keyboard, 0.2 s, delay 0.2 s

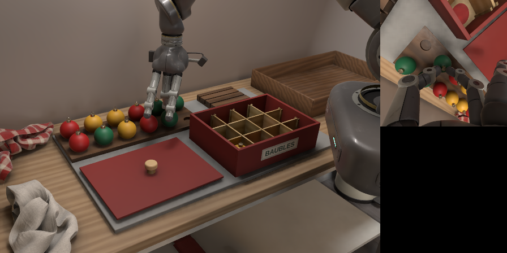R -42 532 1077, -2 100 -9, -22 -9 -97, 10, tips 0 -18 175, 30 121 160, 0 16 177, -30 121 160. Base. Camera 628, 2 49 87, 100 -3 0

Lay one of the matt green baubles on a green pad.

> r3 z6
